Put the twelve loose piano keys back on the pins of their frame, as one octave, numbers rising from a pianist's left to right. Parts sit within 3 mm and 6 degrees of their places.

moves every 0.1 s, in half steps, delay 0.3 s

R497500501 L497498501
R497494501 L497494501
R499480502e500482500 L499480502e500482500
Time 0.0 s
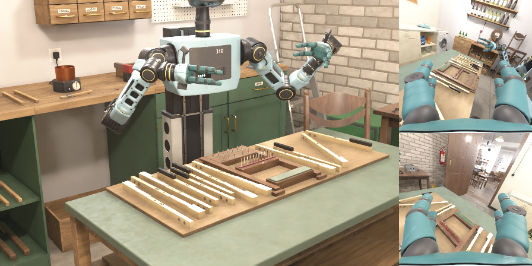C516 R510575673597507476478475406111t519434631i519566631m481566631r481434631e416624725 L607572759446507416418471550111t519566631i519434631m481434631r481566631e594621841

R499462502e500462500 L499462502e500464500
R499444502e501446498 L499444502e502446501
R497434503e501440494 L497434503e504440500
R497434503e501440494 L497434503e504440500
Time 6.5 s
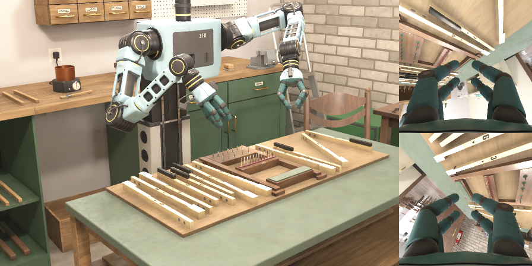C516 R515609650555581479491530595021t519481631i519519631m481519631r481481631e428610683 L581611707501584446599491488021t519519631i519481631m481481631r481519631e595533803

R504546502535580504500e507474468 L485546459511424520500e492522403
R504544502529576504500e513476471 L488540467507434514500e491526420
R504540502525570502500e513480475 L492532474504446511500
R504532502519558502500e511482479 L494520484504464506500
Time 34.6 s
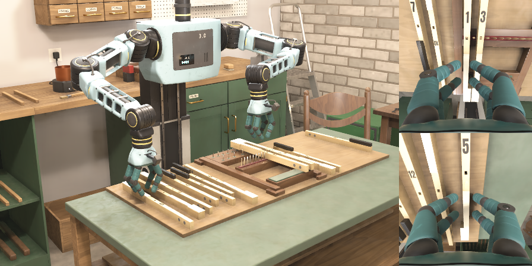C516 R455649610500600501421500438021t519482631i519519631m481519631r481481631e405570663 L551631696506600498423503436015t519515631i519484631m481484631r481516631e588567762

Rt500505500i500496500m500496500
Rt500503500i500496500m500496500r500504500
Rt500500499i500501500m500501500r500504500
hold
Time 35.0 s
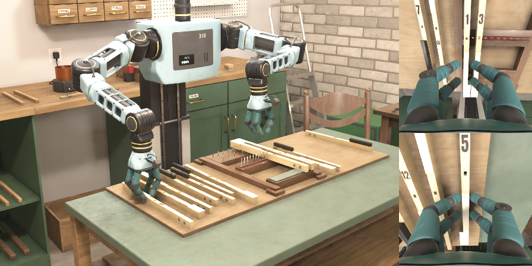C516 R455650610500600500421500438011t519488631i519515631m481515631r481485631e405570663 L551629696506600498423503436016t519516631i519484631m481484631r481516631e588566762

Rt500502499i500498499m500498499r500499500 L501500503499496502500t500503500i500497500m500497500r500503500
Rt500512496i500482493m500482493r500513494 L503500503497492501500
R499490502t500521490i500469484m500469484r500527484 L507500503496480500500t500502500
R499478502t500527484i500462475m500462475r500536474 L512500503494466499500
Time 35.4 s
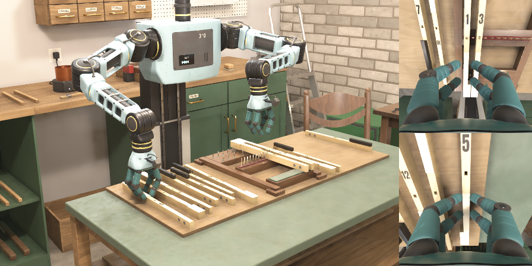C516 R455650610500600500421500438011t519488631i519515631m481515631r481488631e405570663 L551629696506600498423503436017t519517631i519484631m481484631r481517631e588567762

R501462503m500465476r500536475 L516498503491448500500
R501446503 L523498503488432501500e507500514
R504434506t500525485m500465476r500535476 L524498504487420501500
R509430510 L527500503486414503500
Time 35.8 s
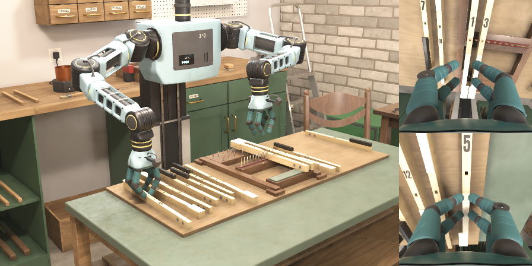C516 R455648610500600500421500438006t519490630i519512631m481512630r481489630e405569664 L552629696506600496435501424021t519519631i519481631m481481631r481519631e589567764

R523432523 L527500503483410504500
R540438539 L529500504482410505500
R562450558 L529500504482410507500
R583466575499498502500 L529498504482410507500
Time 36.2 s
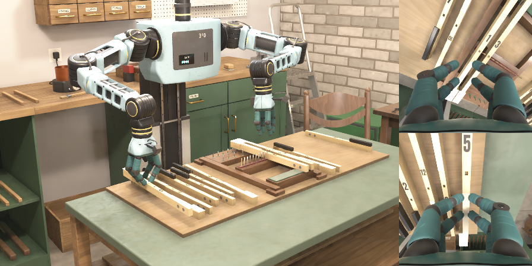C516 R456637611500600500421500438006t519490630i519512631m481512630r481489630e403565664 L557629696508599491479493403021t519519631i519481631m481481631r481519631e591568767

R600480590 L527500503483410510500
R610490598 L527500503483410510500
R613494602e554516476 L529500504482410512500
R612498604e566518474 L529500504479410513500
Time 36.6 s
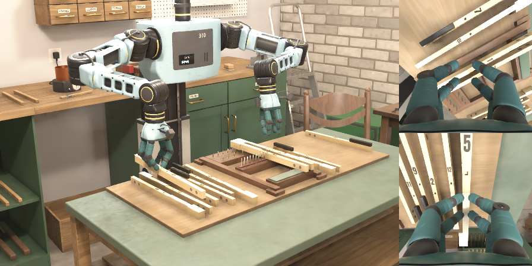C516 R469630622499600499422499438006t519490630i519512631m481512630r481490630e404565663 L561629696510598485532483407021t519519631i519481631m481481631r481519631e592570772

R613498606e574524476 L527498503478412515500
R613498606 L527498503478412515500
R613498606500498500500 L527500503479412517500
R614498604 L530500502479412517500e503510523
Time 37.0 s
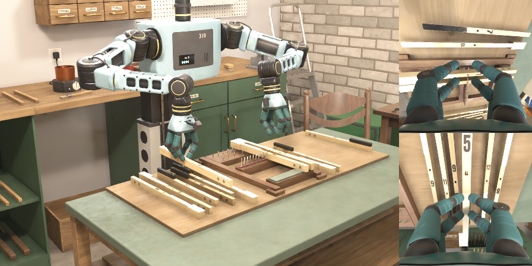C516 R488630639499600499422498438006t519490630i519512631m481512630r481490630e414569659 L566629696512597480575478438021t519519631i519481631m481481631r481519631e593573776

R614500604 L527502503479412519500
R614498604498500499500 L527504503476412520500
R612498604 L525510502475414522500
R611498605 L527514503477416523500
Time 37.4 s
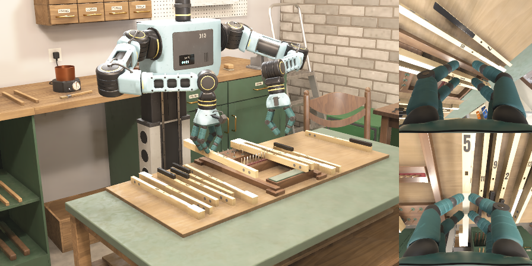C516 R507630657498600499422498437006t519490630i519512631m481512630r481490630e432574656 L571629696514596475598482487021t519519631i519481631m481481631r481519631e593575780

R607498599 L525518502478420521500
R600500592 L521518503480430520500
R582504577 L516516503484444517500
R563510560499498497500 L512512503488458512500
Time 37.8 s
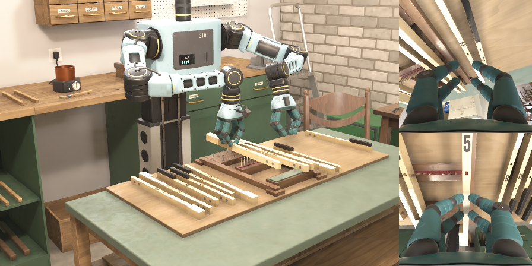C516 R527630674498600498422497437006t519490630i519512631m481512630r481490630e453577659 L576631696516594469593497537021t519519631i519481631m481481631r481519631e593579785

R541516540 L506508501492474508500
R521518522
R507514510 L498500499497496501500
R501508503
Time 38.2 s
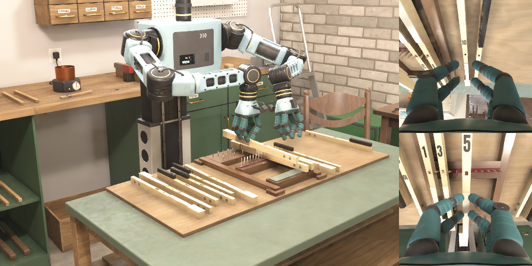C516 R539632685498600498422497437006t519490630i519512631m481512630r481490630e467579665 L579634696517593467578508562021t519519631i519481631m481481631r481519631e592582787

hold
Rr500534477
hold
hold
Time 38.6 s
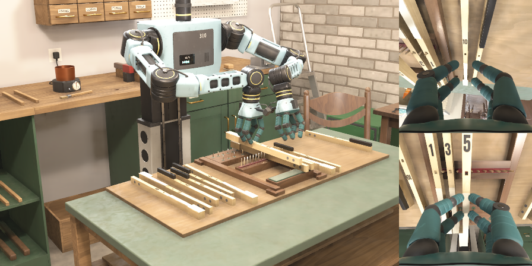C516 R540634686498600498423497437006t519490630i519512631m481512630r481490630e468579666 L579634696517592466577509563021t519519631i519481631m481481631r481519631e592582788

hold
hold
R494498499 L496498500
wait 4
R499500502498500499500
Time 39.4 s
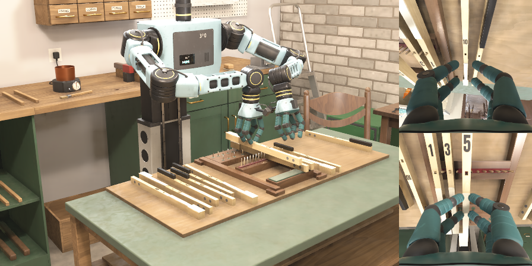C516 R540634686498600498423498437006t519490630i519512631m481512630r481490630e467580665 L579634696517592466577509563021t519519631i519481631m481481631r481519631e592582788

R498504504495498498500
R498506505493496497500
R498508505493496495500
R497508503
R497510501
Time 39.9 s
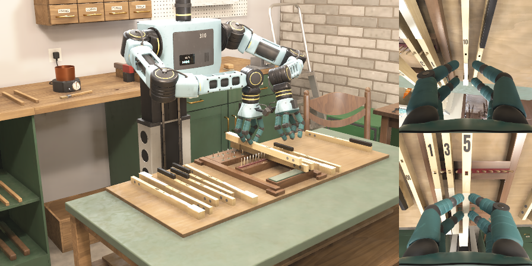C516 R540634686499600497423497436006t519490630i519512631m481512630r481490630e467580665 L579634696517592466577509563021t519519631i519481631m481481631r481519631e592582788

R497512501
R497512501
R497512501
R497512501498502499500
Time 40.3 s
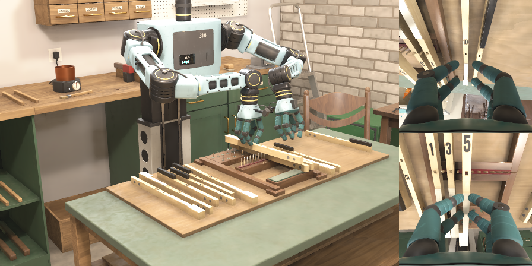C516 R540636687501600494424497435006t519490630i519512631m481512630r481490630e467580666 L579634696517592466577509563021t519519631i519481631m481481631r481519631e592582788

R497512501
R497512501
R498512499
R498512499
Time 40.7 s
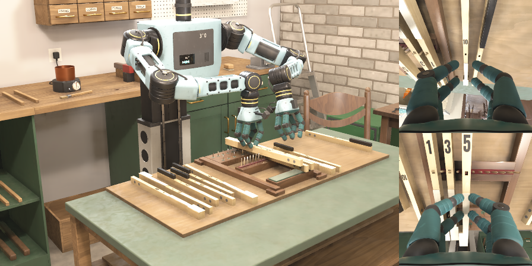C516 R540638687501600494424497436006t519490630i519512631m481512630r481490630e467581666 L579634696517592466577509563021t519519631i519481631m481481631r481519631e592582788

R497510501
hold
hold
hold
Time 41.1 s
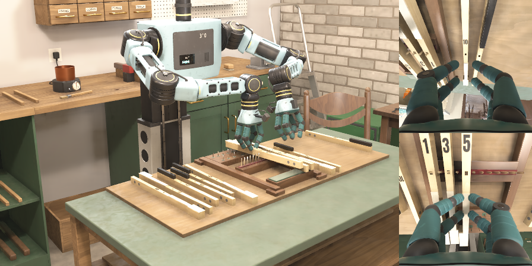C516 R540641687501600494423497436006t519490630i519512631m481512630r481490630e467582666 L579634696517592466577509563021t519519631i519481631m481481631r481519631e592582788

Rt500520490i500470483m500472484r500526485 L503498493505498502500t500497500i500503500m500503500r500497500
Rt500507497i500489496m500490496r500510496 L509500484511498505500t500494498i500510497m500510497r500490497
Rt500499500i500501500m500501500r500499500 L522502466524500510500t500497500i500503500m500503500r500497500
R496496500t500497500i500503500m500503500r500497500 L531506450532500516500t500491497i500514495m500514495r500486495
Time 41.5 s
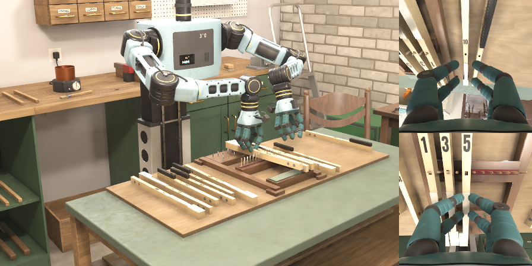C516 R540641687501600494423497436006t519490630i519512631m481512630r481490630e467582666 L579634696517592466577509563021t519519631i519481631m481481631r481519631e592582787

R496488498 L539514441541500520500t500502501i500498501m500498501r500502501
R498478499 L539522441541500522500t500502501
R497464501t500498500 L530532452534500517500
R497454501t500498500r500499500 L519542467521500511500
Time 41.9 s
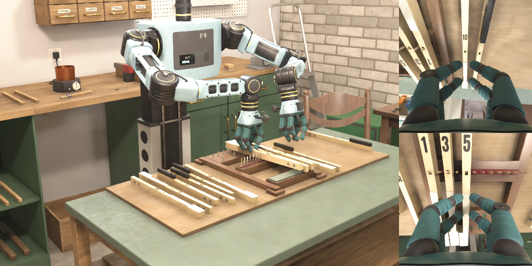C516 R540641687501600494423497436011t519487630i519515631m481515631r481487630e467582666 L583635690510597480576505564006t519512629i519490629m481490629r481510629e589581774

R497450501t500497501m500501500r500498501 L509548484511500505500i500498501
R499452502 L504550495
R499464502r500498501 L502546501
R499476502 L501538503
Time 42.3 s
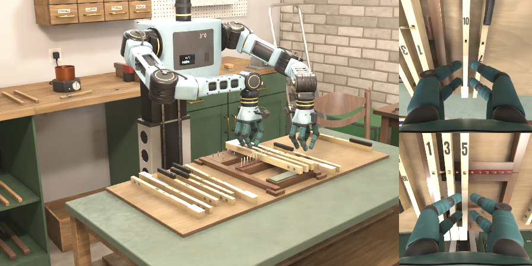C516 R540635686501600494423497436014t519486630i519516631m481515631r481486630e467579665 L588641682500600499576501565014t519516631i519485631m481485631r481515631e581580759

L499528502
R497494501 L497518501
hold
hold
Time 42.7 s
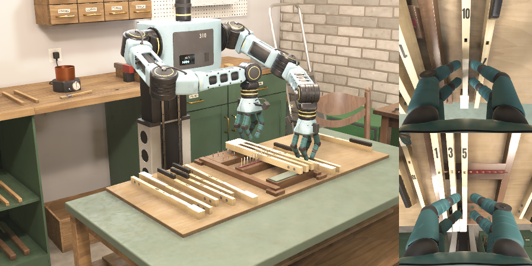C516 R540629687501600494423497436015t519484631i519516631m481516631r481484631e467577665 L588649682500600500576500565015t519516631i519484631m481485631r481515631e579582757

hold
Ri500501500 Lt500495500i500505500m500504500r500496500
hold
Lt500495500i500505500
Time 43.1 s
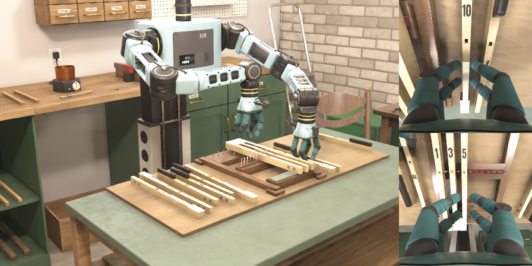C516 R540629686501600494423497436015t519484631i519516631m481516631r481484631e467577664 L588651682500600500576500565015t519516631i519484631m481485631r481515631e579583757

Lt500499500i500501500m500501500r500499500
Lt500490495i500516492m500515493r500486493
Lt500480489i500530482m500529483r500472484
Lt500474484i500538473m500537474r500464475
Lm500536475r500465476
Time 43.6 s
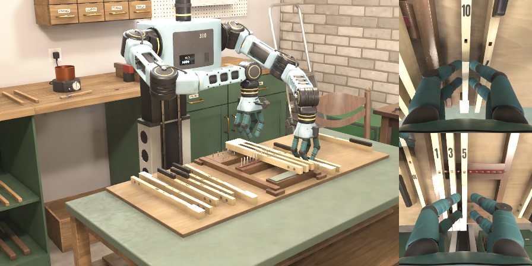C516 R540629686501600494423497436016t519484631i519517631m481516631r481484631e468577664 L588651682500600500576500565009t519513632i519487632m481487631r481513631e579583757

Lt500476486
Lr500466477
hold
hold
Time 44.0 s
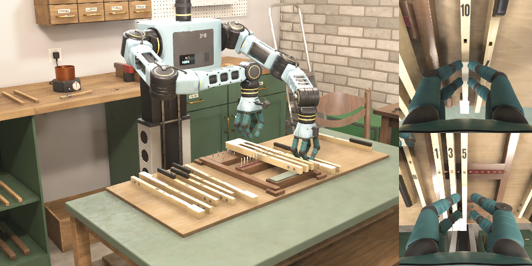C516 R540629686501600494423497436016t519484631i519517631m481516631r481484631e468577664 L588651682500600500576500565005t519510630i519489631m481489630r481511630e579583757

R491500496t500497500i500502500m500503500r500497500
R480498487498500499500 L499494502
R460498472496500498500i500502500 L499484502
R440498456495500498500 L497470503
R418500438493500497500 L497454503
R400500424490500498500 L497440503
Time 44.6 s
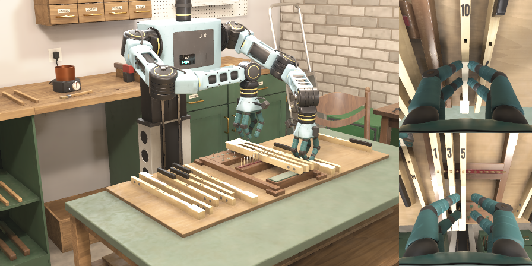C516 R539629685501600493423497436020t519482631i519518631m481518631r481482631e464577663 L589651682500600500576500565005t519510630i519489631m481489630r481511630e579582757

R387500414488500497500 L496432500500504500500
R381500409486500496500 L489430500502512501500
R379500408486500496500 L480434500502526501500
R379500408486500496500 L471442501502540501500
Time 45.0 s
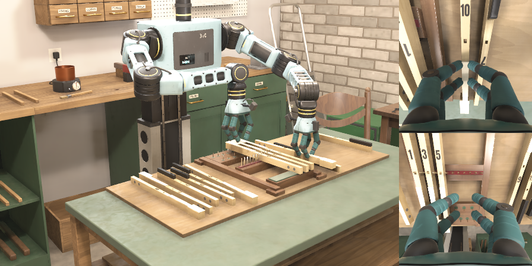C516 R525629674503599489423495436021t519481631i519519631m481519631r481481631e447576657 L588643682500600499576500565005t519510630i519489631m481489630r481511630e582580759

R379500408487500499500 L459458499500558500500
R379504408487500499500 L451472498500572500500
R379508408486500498500 L443486497501584498500
R381514409486500496500 L441494496503588499500
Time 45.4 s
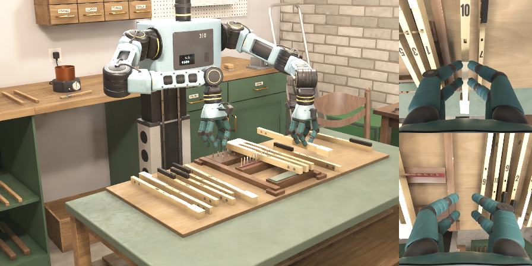C516 R505629658507598481423493437021t519481631i519519631m481519631r481481631e423571657 L585632681500600500586500552005t519510630i519489631m481489630r481511630e583576759

R388516416486500496500 L439498495503590499500
R399518425488500497500 L438498497502592501500
R419516441490500498500 L438498497502592501500
R439512456 L438500497502592501500
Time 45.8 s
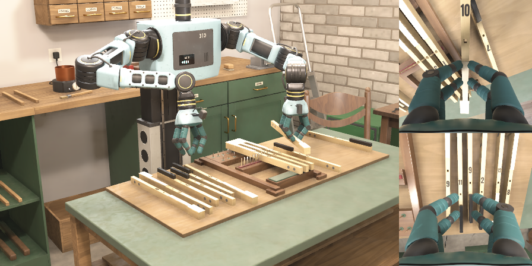C516 R485631642509596474423490437021t519481631i519519631m481519631r481481631e402565664 L576630680501600500600499506005t519510630i519489631m481489630r481511630e582575757

R464506473496500500500 L438500497502592501500
R481502488 L438498497502592501500t500477487
L438498497502590501500
R497500501 L438498497502590501500
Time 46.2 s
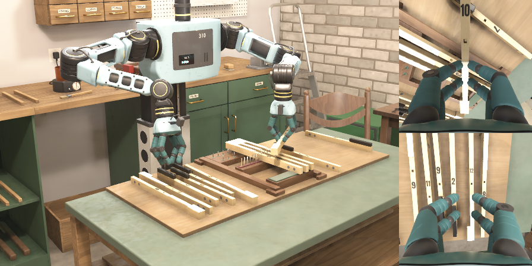C516 R471634631510595469423488438021t519481631i519519631m481519631r481481631e394561669 L565630679501600500588499453005t519510630i519489631m481489630r481511630e580574754

L438498497500590500500
L438498497500592500500
L438498497500592500500
L438498497502592501500
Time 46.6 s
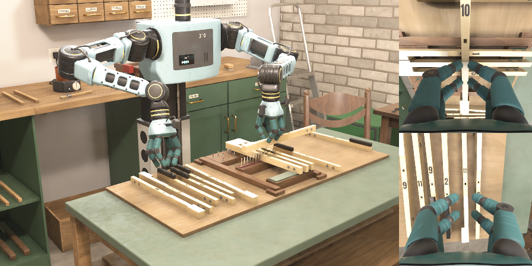C516 R470634630510594468423487438021t519481631i519519631m481519631r481481631e394561670 L554630678501600501551500414005t519510630i519489631m481489630r481511630e577573750

L438498497502592501500
L440498498502592501500
L440498498502592501500
L440498498502590501500
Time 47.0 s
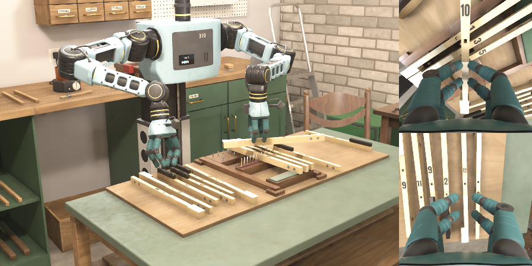C516 R470634630510594468423487438021t519481631i519519631m481519631r481481631e394561670 L544630677502600501500501400005t519510630i519489631m481489630r481511630e574572746

L446500498500582500500
L453502497500570500500
L463508499500554500500
L474514500500538500500
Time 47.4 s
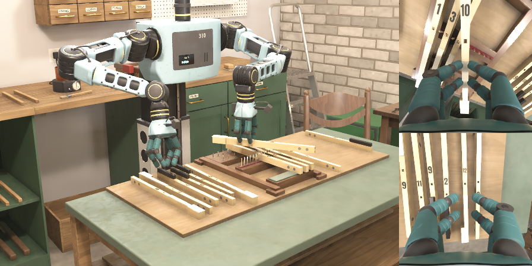C516 R470634630510594468423487438021t519481631i519519631m481519631r481481631e394561669 L533630676502600502448502415005t519510630i519489631m481489630r481510630e569571742

L484518502500522500500
L493516501
L498510504
hold
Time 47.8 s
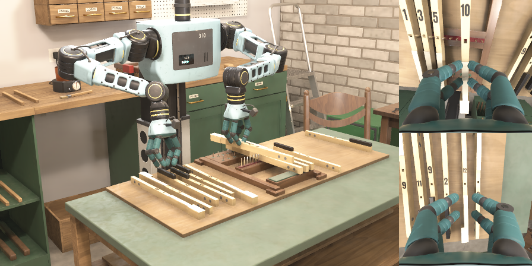C516 R470634630510594468423487438021t519481631i519519631m481519631r481481631e394561669 L527632675503600501424503435005t519510630i519489631m481489630r481510630e566571740

hold
hold
hold
L501498503498502499500
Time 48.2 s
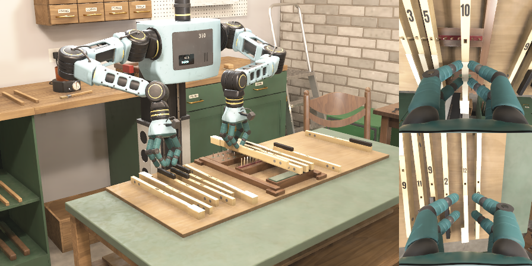C516 R470634630510594468423487438021t519481631i519519631m481519631r481481631e394561669 L527634675502600501423503437005t519510630i519489631m481489630r481510630e566572740

R503498503
hold
R502498505 L499498502500500500500
hold
R500498504
